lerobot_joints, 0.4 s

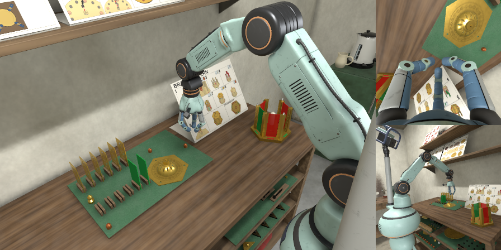R joints 4 35 87 0 53 -9, 557 -41 993, 0 0 -100, 100 8 0, 17, tips 0 -16 146, 14 9 146, -15 9 147. Torso joints 312. Base. Camera -53 526 1587, 61 -55 -57, -69 -72 -5
{"j1.pos": 4.2, "j2.pos": 35.2, "j3.pos": 87.0, "j4.pos": 0.4, "j5.pos": 52.8, "j6.pos": -9.0, "grip.pos": 12, "thumb_x.pos": 0.0, "thumb_y.pos": -16.5, "thumb_z.pos": 146.0, "index_x.pos": 14.0, "index_y.pos": 8.6, "index_z.pos": 146.1, "middle_x.pos": -14.6, "middle_y.pos": 8.7, "middle_z.pos": 146.9, "t1.pos": 312.3, "forward.pos": 0.0, "left.pos": 0.0, "turn_left.pos": 0.0}

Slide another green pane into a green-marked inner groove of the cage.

{"j1.pos": -5.3, "j2.pos": 38.3, "j3.pos": 80.9, "j4.pos": -0.6, "j5.pos": 55.6, "j6.pos": -30.7, "grip.pos": 12, "thumb_x.pos": 0.0, "thumb_y.pos": -16.6, "thumb_z.pos": 146.0, "index_x.pos": 14.2, "index_y.pos": 8.7, "index_z.pos": 146.1, "middle_x.pos": -14.6, "middle_y.pos": 8.6, "middle_z.pos": 147.0, "t1.pos": 312.3, "forward.pos": -0.3, "left.pos": 0.2, "turn_left.pos": 0.0}
